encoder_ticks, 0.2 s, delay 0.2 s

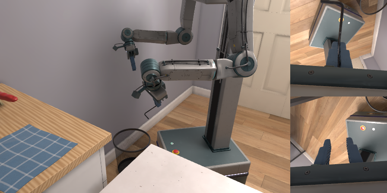R joints 1 0 95 36 -101 8, 433 -118 805, -12 58 -81, -8 -82 -57, 30. L joints -2 24 95 47 -106 28, 390 326 802, -25 -37 -89, 41 -88 25, 3. Torso joints 866. Camera 610 1221 1312, -16 -87 -46, -98 18 1
2057,2047,3130,2459,895,2140,30,2030,2321,3125,2585,841,2367,3,866

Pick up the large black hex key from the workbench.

2079,2041,2976,2575,919,2152,30,2048,2138,3047,2462,827,1809,0,866
